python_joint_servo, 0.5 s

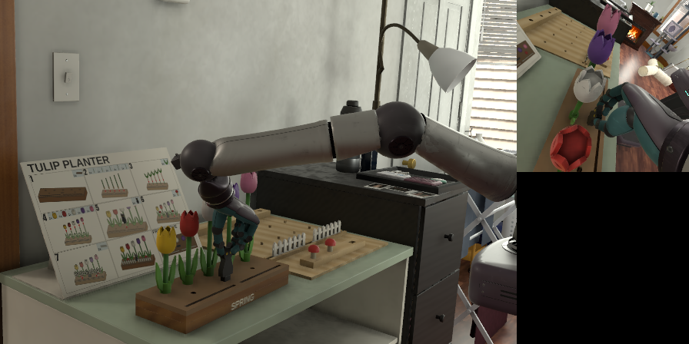R joints -52 69 -32 38 -4 97 137, 584 321 118, 18 -4 -98, -17 -99 1, 16, tips 16 31 124, 24 67 126, 6 57 122, -10 43 56, -22 41 51. Torso joints 614. Base. Camera -197 1248 495, 60 -78 -17, -79 -61 5
arm.servo_j([-0.907, 1.206, -0.551, 0.669, -0.064, 1.698, 2.397])
arm.gripper.move(0.016)
arm.move_thumb(0.016, 0.031, 0.124)
arm.move_index(0.024, 0.067, 0.126)
arm.move_middle(0.006, 0.057, 0.122)
arm.move_ring(-0.010, 0.043, 0.056)
arm.move_little(-0.022, 0.041, 0.051)
torso.move(0.614)
base.move(0.000, 0.000, 0.000)

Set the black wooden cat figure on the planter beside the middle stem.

arm.servo_j([-0.908, 1.217, -0.549, 0.673, -0.062, 1.685, 2.405])
arm.gripper.move(0.001)
arm.move_thumb(0.018, 0.047, 0.119)
arm.move_index(0.022, 0.051, 0.121)
arm.move_ring(-0.010, 0.042, 0.056)
arm.move_little(-0.021, 0.041, 0.052)
